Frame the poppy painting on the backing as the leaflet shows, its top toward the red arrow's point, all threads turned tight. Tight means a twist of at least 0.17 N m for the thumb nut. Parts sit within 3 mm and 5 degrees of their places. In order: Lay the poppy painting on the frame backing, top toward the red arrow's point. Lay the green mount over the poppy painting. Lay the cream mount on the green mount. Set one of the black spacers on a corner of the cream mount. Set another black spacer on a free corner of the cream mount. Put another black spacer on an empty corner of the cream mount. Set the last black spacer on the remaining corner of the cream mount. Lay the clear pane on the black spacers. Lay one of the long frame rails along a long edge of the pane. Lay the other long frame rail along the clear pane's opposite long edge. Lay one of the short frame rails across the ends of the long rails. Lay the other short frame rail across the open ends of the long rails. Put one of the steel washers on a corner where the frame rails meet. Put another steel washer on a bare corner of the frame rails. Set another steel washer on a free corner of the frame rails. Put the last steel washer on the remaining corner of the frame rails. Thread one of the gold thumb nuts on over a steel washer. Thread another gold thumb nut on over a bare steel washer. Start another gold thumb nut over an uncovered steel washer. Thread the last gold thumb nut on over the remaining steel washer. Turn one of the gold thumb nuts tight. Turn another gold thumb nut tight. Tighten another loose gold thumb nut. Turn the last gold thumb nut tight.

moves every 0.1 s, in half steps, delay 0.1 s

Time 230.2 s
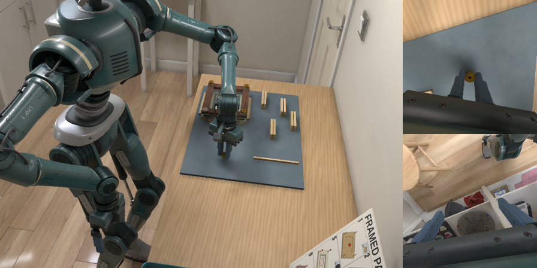C538 R438749446500600500534500594110e389646413 L523742532501600500415501553020e521666601

L482482567500410500500
L480482569500406502500
L480484569500406502500
L480484569500408500500
L480482569502406500500e474492568
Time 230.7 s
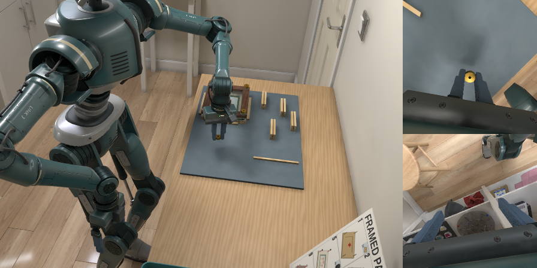C538 R438749446500600500534500594110e389646413 L518737552501600500407501463020e515666625

L480482569502404500500e472488566
L480482567500406500500e466488567
L482482567500408500500e462486567
L480484569500406502500e458482566
L480482567500406502500e456478564
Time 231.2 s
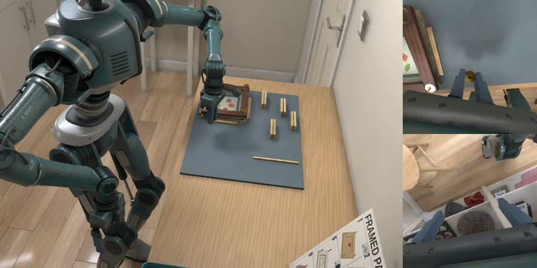C538 R438749446500600500534500594110e389646413 L513732569501600500464501407020e507663640

L482482567500406500500e453474558
L482482569500406500500e447468559
L482484565500410500500
L483486557500422502500
L487490544500438502500
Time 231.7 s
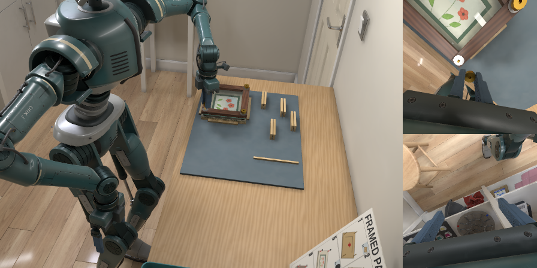C538 R438749446500600500534500594110e390646413 L508727588501600500548500412020e493655657

L494500529502458500500
L496508515502478500500
L499512506500492500500
L500512502
hold
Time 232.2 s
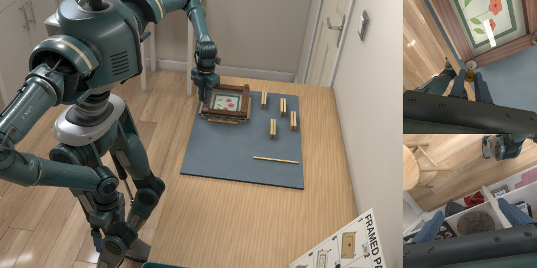C538 R438749446500600500534500594110e390646413 L506728593500600501570500429020e487651662

hold
hold
L502502500
L504506501
L504508501
L504508501
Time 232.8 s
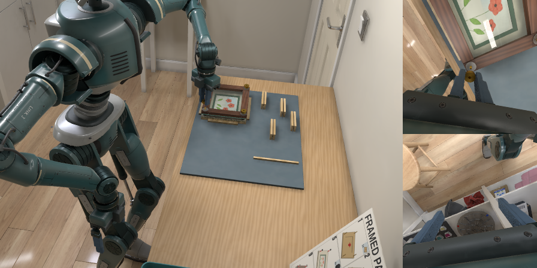C538 R438749446500600500534500594110e390646413 L507730594500600501570500429020e487652662

L504508501
L504510501
L502510502
L500510500
L500510500
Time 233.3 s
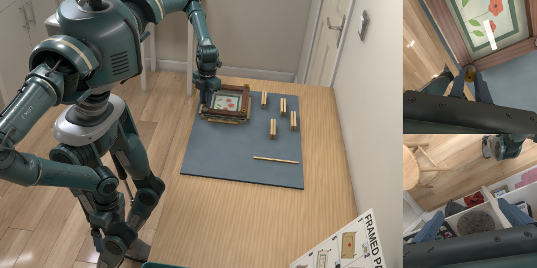C538 R438749446500600500534500594110e390646413 L507732594500600501570500429020e488652662

L502510500
L502510500
L500510500
L498510500
L500512500
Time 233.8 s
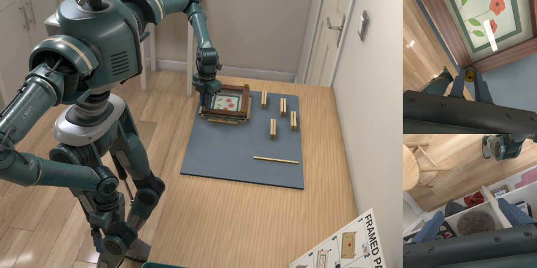C538 R438749446500600500534500594110e390646413 L507735594500600501570500429020e488654661

L500510500
L502506500
L500500500
hold
hold
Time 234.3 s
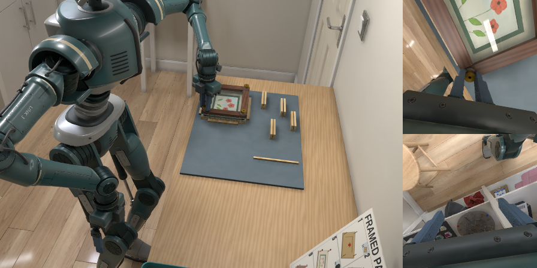C538 R438749446500600500534500594110e390646413 L507736594500600501570500429020e488654661

hold
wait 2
L502502500500542500500
L502502500500586500500
L502502500498600500500
L500502500498602500500
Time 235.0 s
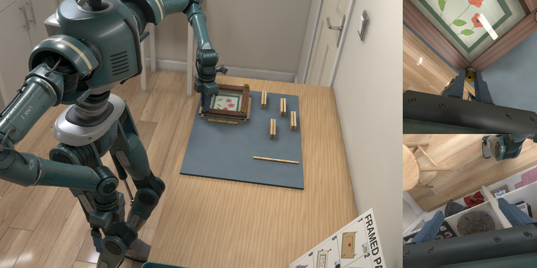C538 R438749446500600500534500594110e390646413 L507736594500600501535501406020e488654661

L500502500500602500500
L502502500500602500500
L502502500498600500500
L502502500498600498500
L502502500498602498500
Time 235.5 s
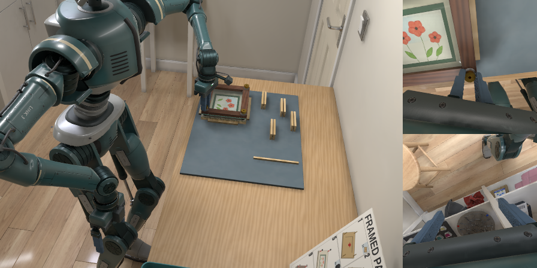C538 R438749446500600500534500594110e390646413 L507736594500600501443500418020e488654661

L502502500500600500500e506492499
L502502500500602500500
L502502500500602500500
L502502500500600500500
L502502500498600500500
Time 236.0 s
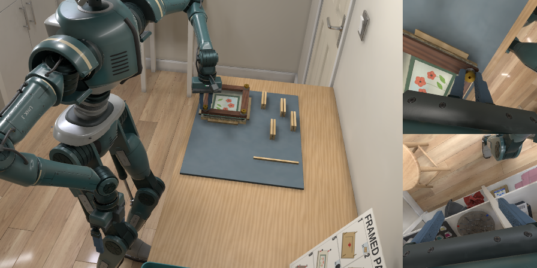C538 R438749446500600500534500594110e390646413 L507736594500600501400500500020e489653661

L502502500498602500500
L502502500500602500500
L502502500500602500500
L502502500500602500500
L502502500498600500500
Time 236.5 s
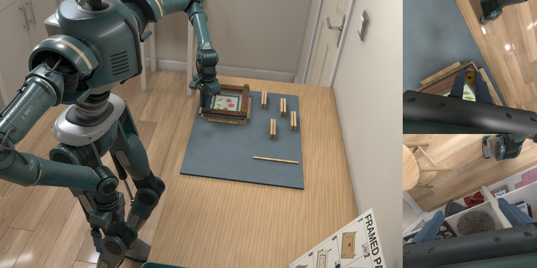C538 R438749446500600500534500594110e390646413 L507736594500600501444499583020e489653660

L502502500498600500500
L502502500500600498500e506490499
L502502500500602498500
L502502500498602500500
L502500500498602500500
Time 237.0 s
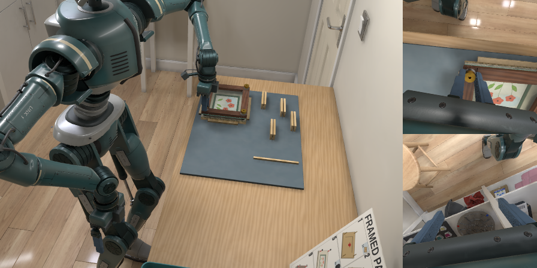C538 R438749446500600500534500594110e390646413 L507736594500600501535499594020e490651660

L502500500500602500500
L502500500500594500500
L502500500500558500500
L502500500500520500500
hold
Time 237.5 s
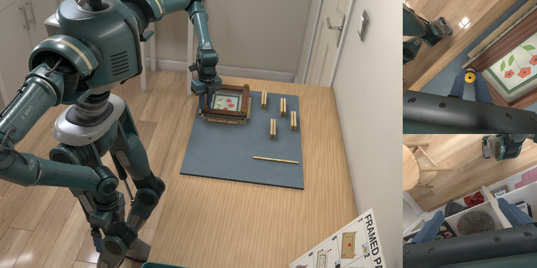C538 R438749446500600500534500594110e390646413 L507736594500600501589500545020e490651660

hold
L502500500500452500510
L502498500500406500500
L500498500500392500500
L498498500500392500500
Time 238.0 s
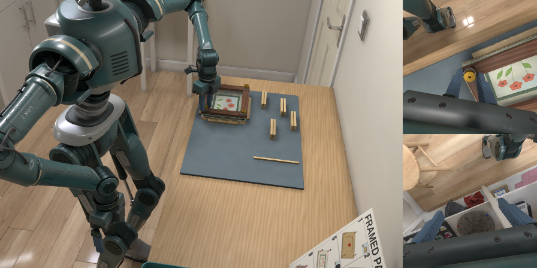C538 R438749446500600500534500594110e389646413 L508736594500600500562500579030e490651660

L500498500500392500500
L500498500500390500500
L500500500500392500500
L500500500500392500500e502496500
L500500500500392500500
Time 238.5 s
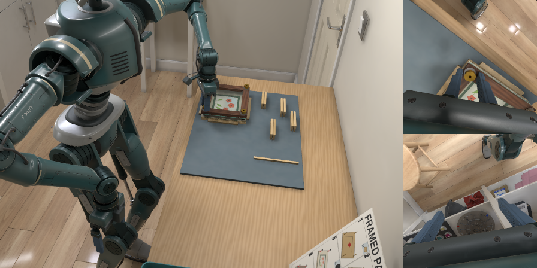C538 R438749446500600500534500594110e390646413 L507736594500600500464500593030e489652661

L500498500500392500500
L498500500500394502500
L500500500500392502500
L502500500500390500500
L500500500500390500500
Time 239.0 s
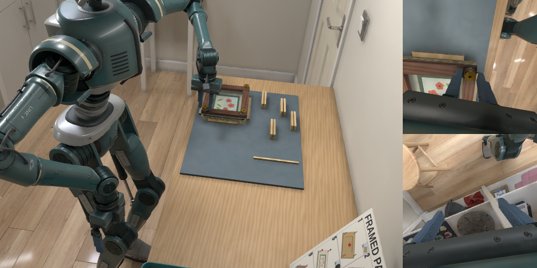C538 R438749446500600500534500594110e389646414 L507736594500600500402500518030e489652661

L500500500500392500500
L500500500502394500500
L500500500502392500500
L500500500500392500500e502494500
L498502500500390500500
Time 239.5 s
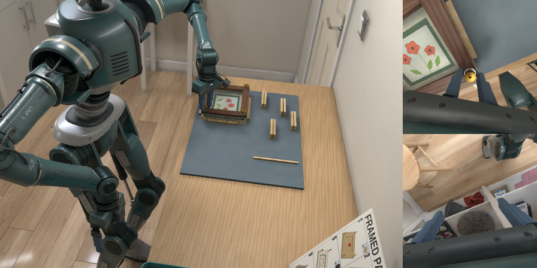C538 R438749446500600500534500594110e389646414 L507736594500600501434501425030e488654661

L500500500500392500500
L500500500500390500500
L500500500500390500500
L500500500500392502500
L500500500500394502500
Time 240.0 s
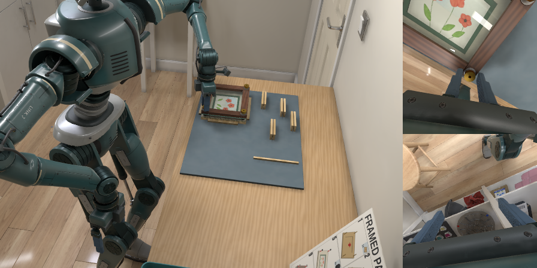C538 R438749446500600500534500594110e390646413 L507736594500600500531500405030e488653661

L500500500500392500500
L500500500500390500500
L500500500500390500500
L500500500502406500484
L500500500500486500500
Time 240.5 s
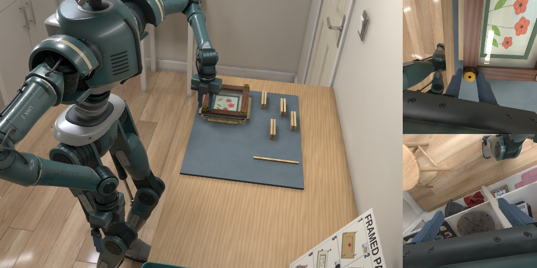C538 R438749446500600500534500594110e390646413 L507736594501600500597500477030e487654661

L500500500500566500500
L500500500500602500500e506494497
L502500500500610500500
L502500500500610500500
L502500500500610500490
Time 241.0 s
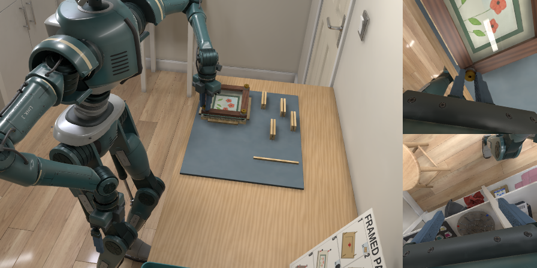C538 R438749446500600500534500594110e390646413 L507736594500600500562500421020e488654661

L502500500500610500500
L502500500500608500500
L502500500498606498500
L502500500498610498500
L502500500500610500500e504492501
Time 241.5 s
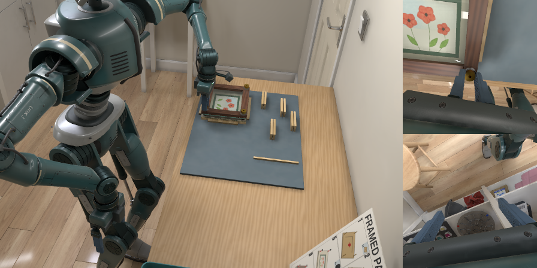C538 R438749446500600500534500594110e390646413 L507736594500600500464500407020e488654661

L502500500500610500500
L502500500498608500500
L502500500498610500500
L502500500500608500500
L502500500500608500500
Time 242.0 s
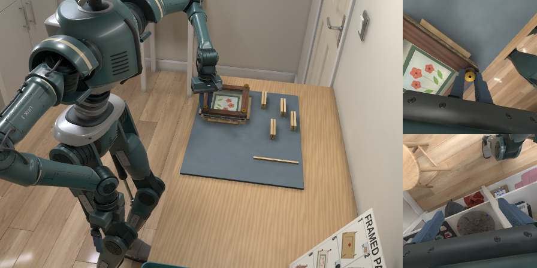C538 R438749446500600500534500594110e390646413 L507736594500600501401500484020e489653661

L502500500498608500500
L502500500498610500500
L500500500500608498500e504492499
L500500500500608498500
L500500500500606500500
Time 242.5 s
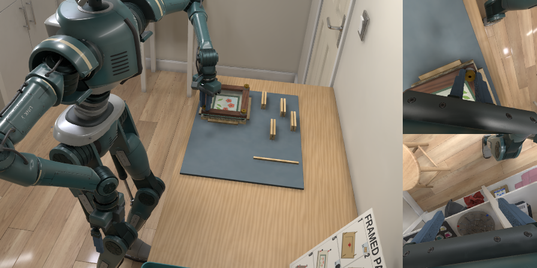C538 R438749446500600500534500594110e389646414 L507736594500600501444500583020e490652661

L500500500498608500500
L500500500498608500500
L500500500500608500500
L500500500500608500500
L500500500500608500500
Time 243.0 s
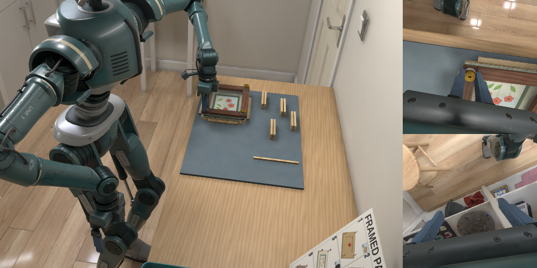C538 R438749446500600500534500594110e389646414 L507736594500600500533500594020e490652660

L500500500500608500500
L500498500500602500500
L500498500500562500500e502492502
L500498500500522500500
hold
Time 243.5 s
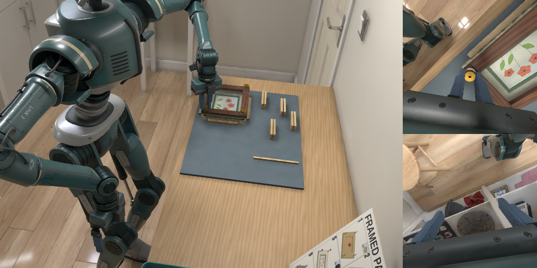C538 R438749446500600500534500594110e389646413 L507736594500600501590500543020e490651660

hold
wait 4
L502496500500454500510
L502496500500408500500
L500498502500394500500
L498500500500392500500
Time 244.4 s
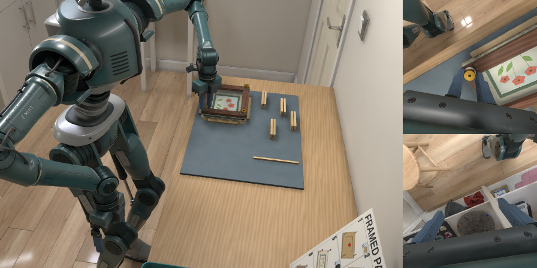C538 R438749446500600500534500594110e390646413 L508735594500600501571499570029e490651660

L500500500500390500500
L500502500500392500500
L500502500500392500500
L500500500500392500500e502496500
L500500500500392500500
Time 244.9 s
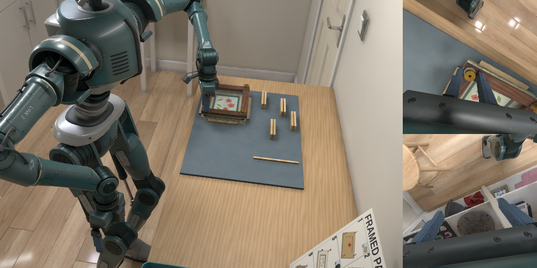C538 R438749446500600500534500594110e390646413 L508735594500600500476500597030e489652661

L500498500500392500500
L498500500500390502500
L500500500500392500500
L500500500500394500500
L500500500500392500500
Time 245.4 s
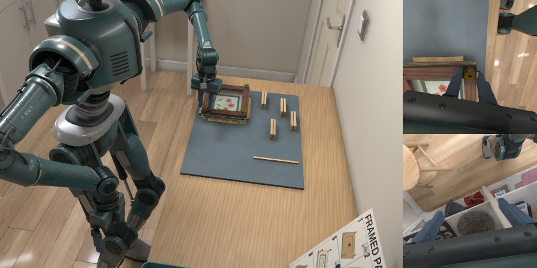C538 R438749446500600500534500594110e389646414 L508735594500600500404500529030e489652661

L500500500500390500500
L500500500500390502500
L500500500500394502500
L500500500502394500500
L500500500502390500500e502498500
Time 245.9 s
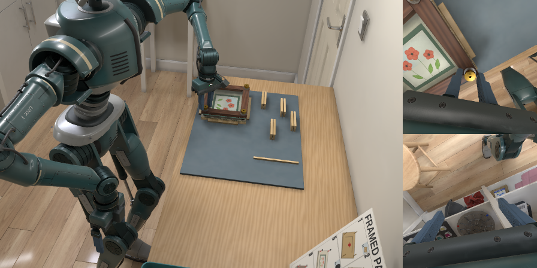C538 R438749446500600500534500594110e389646414 L507735594500600500426500433030e488653661

L500500500500392500500
L500500500500392500500
L500500500500392500500
L500500500500392500500
L500500500500390500500
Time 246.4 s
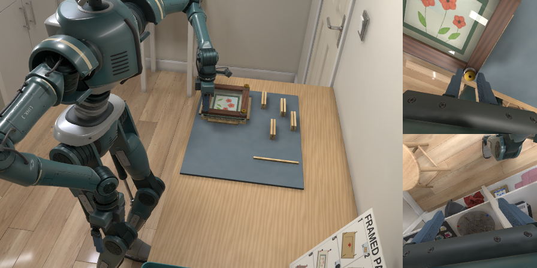C538 R438749446500600500534500594110e390646413 L508735594500600500520500402030e488653661

L500500500500392500500
L500500500500390502500
L500500500500390502500e503500496
L500500500500408500484
L500500500500484500500
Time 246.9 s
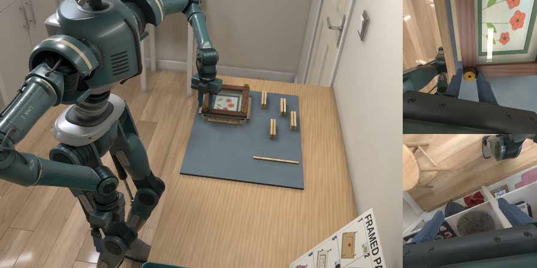C538 R438749446500600500534500594110e390646413 L507735594500600500595500468030e488654661

L500500500500566500500
L502500500500602500500
L500500500500608500500
L500500500500608498500
L500500500500608498490
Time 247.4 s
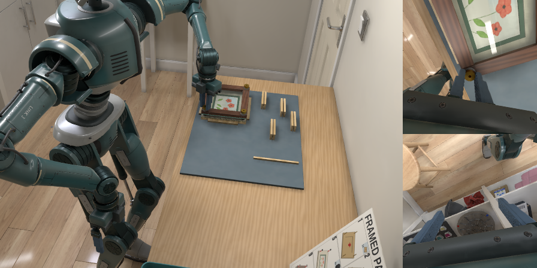C538 R438749446500600500534500594110e390646413 L507735594500600500569500428020e488654661

L500500500500610500500
L500500500500610500500e506490499
L500500500500610500500
L500500500498608500500
L500500500498608500500
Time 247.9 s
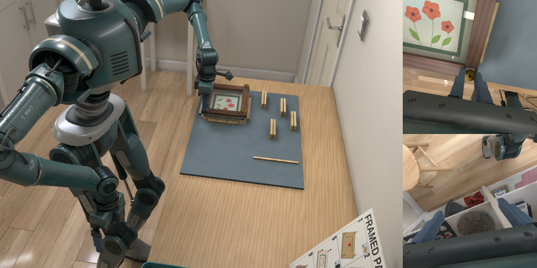C538 R438749446500600500534500594110e390646413 L507735594500600501474501404020e489653661

L500500500500608500500
L500500500500610500500
L500500500500610500500
L500500500498610500500
L502500500498608500500
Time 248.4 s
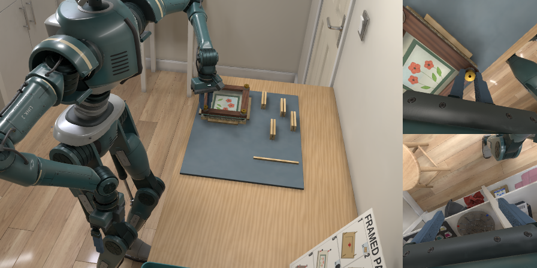C538 R438749446500600500534500594110e390646413 L507735594500600501401500484020e489653661

L502500500500608500500
L502500500500608498500
L502500500500608498500
L502500500500608500500e504492501
L502500500498610500500
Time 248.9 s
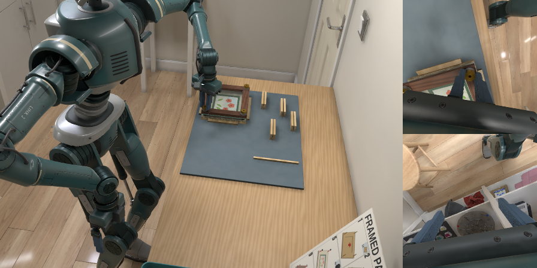C538 R438749446500600500534500594110e390646413 L507735594500600501428500569020e489652661

L502500500498610500500
L502500500500608498500
L502500500500606498500
L502500500498608498500
L502500500498608500500
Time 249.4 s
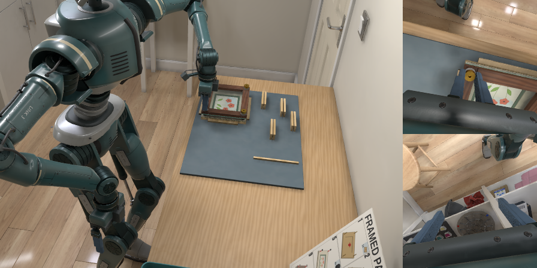C538 R438749446500600500534500594110e390646413 L507736594500600501523499597020e490652660

L502498500500608500500
L502498500500600500500e506492497
L502498500500562498500
L502498500500522498500
hold
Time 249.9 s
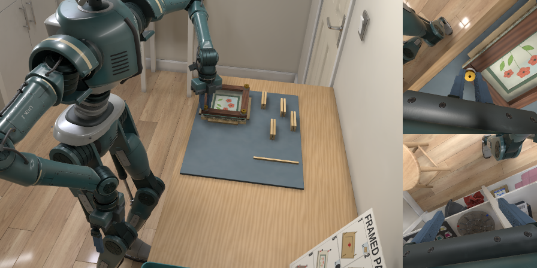C538 R438749446500600500534500594110e390646413 L507736594500600501590500544020e490650660

L502498500500500500500
hold
hold
L502498500500454500510
L502498500500408500500
L502500500500390500500
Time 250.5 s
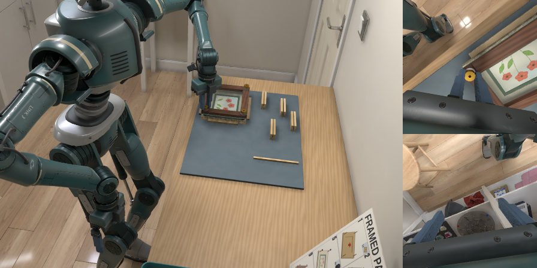C538 R438749446500600500534500594110e390646413 L508735594500600500579500562024e490651660

L498502500500390500500
L498500500500392500500
L498500500500390500500
L498500500500392502500
L500500500500394502500
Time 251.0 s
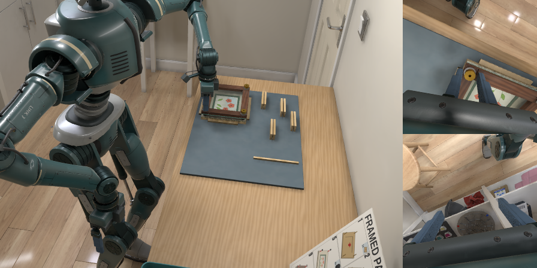C538 R438749446500600500534500594110e390646413 L507735594500600500486500599030e489652661

L500500500500392500500
L500500500500390500500e502496500
L500500500500392500500
L500500500500392500500
L498500500500392500500
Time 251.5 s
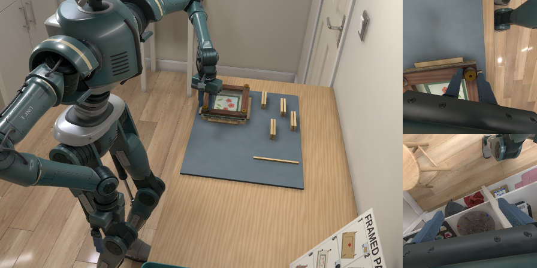C538 R438749446500600500534500594110e389646414 L508735594500600500408500539030e489652661

L500500500500392500500
L500500500500392502500
L500500500500390502500
L500500500502392500500
L500500500502392500500
